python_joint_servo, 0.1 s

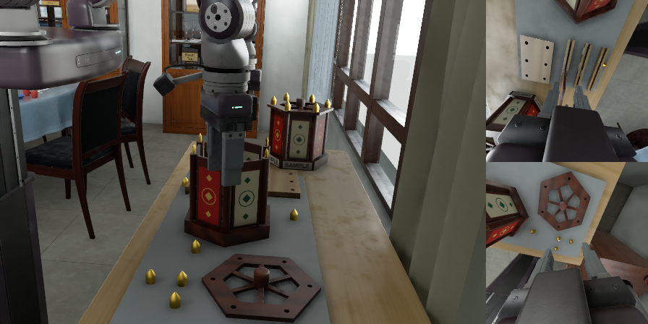R joints 14 38 17 104 1 21 -41, 432 -282 234, 1 0 -100, 44 -90 0, 58. L joints 5 28 42 90 2 20 -95, 420 218 201, 0 -1 -100, -100 -3 0, 30. Torso joints 946. Base. Camera 497 -927 471, -5 94 -32, 100 7 4
right.servo_j([0.246, 0.663, 0.295, 1.810, 0.009, 0.364, -0.707])
right.gripper.move(0.058)
left.servo_j([0.090, 0.496, 0.737, 1.568, 0.034, 0.345, -1.662])
left.gripper.move(0.030)
torso.move(0.946)
base.move(0.000, 0.000, 0.000)

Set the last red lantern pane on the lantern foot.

right.servo_j([0.247, 0.663, 0.295, 1.810, 0.008, 0.364, -0.707])
left.servo_j([0.184, 0.537, 0.732, 1.532, 0.007, 0.338, -1.755])
